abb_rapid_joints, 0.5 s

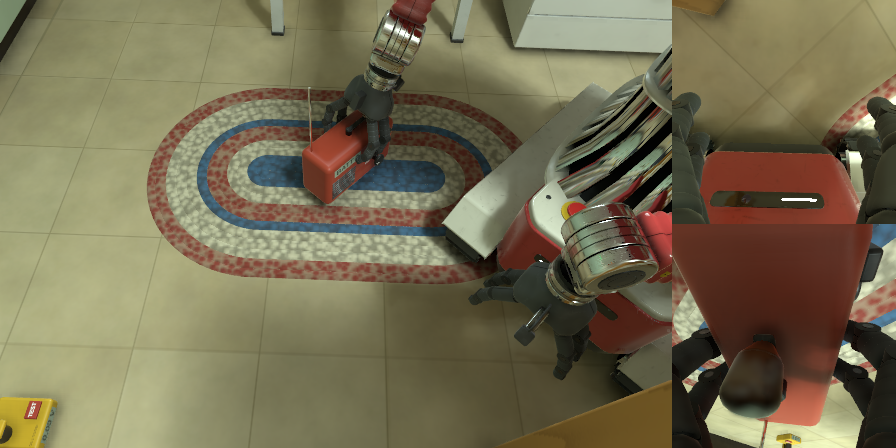R joints -14 49 -7 99 16 -31 -59, 288 -486 125, 31 -10 -95, -2 99 -12, 74, tips 19 -46 146, 18 44 146, -18 44 146, -18 -46 146. L joints 26 -6 -40 99 -9 -98 128, 398 -17 206, 0 0 -100, 0 -100 0, 126, tips 18 74 147, 18 -74 147, -18 -74 147, -18 74 147. Torso joints 16. Camera 767 -46 865, -37 -36 -85, -73 69 2
T_ROB_R: MoveAbsJ [-14.1,48.9,-7.3,99.0,15.8,-30.8,-59.3], vmax, fine, tool0;
T_ROB_R: g_MoveTo 74.2;
T_ROB_R: Set_thumb [18.5,-46.4,145.7];
T_ROB_R: Set_index [18.4,43.8,146.3];
T_ROB_R: Set_middle [-18.4,43.5,146.3];
T_ROB_R: Set_ring [-18.4,-46.1,146.2];
T_ROB_L: MoveAbsJ [26.5,-6.2,-39.6,98.9,-9.1,-98.2,127.9], vmax, fine, tool0;
T_ROB_L: g_MoveTo 126.1;
T_ROB_L: Set_thumb [18.4,74.0,146.6];
T_ROB_L: Set_index [18.4,-74.1,146.5];
T_ROB_L: Set_middle [-18.4,-74.1,146.5];
T_ROB_L: Set_ring [-18.4,74.1,146.5];
Set_torso [16.5];

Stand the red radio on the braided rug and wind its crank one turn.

T_ROB_R: MoveAbsJ [-11.1,46.8,-9.9,94.1,14.7,-28.3,-60.2], vmax, fine, tool0;
T_ROB_R: g_MoveTo 59.6;
T_ROB_R: Set_thumb [18.4,-8.7,137.1];
T_ROB_R: Set_index [18.4,-11.5,125.2];
T_ROB_R: Set_middle [-18.4,-10.9,125.2];
T_ROB_R: Set_ring [-18.4,7.4,129.1];
T_ROB_L: MoveAbsJ [26.4,-6.1,-39.6,98.9,-9.1,-98.2,127.9], vmax, fine, tool0;
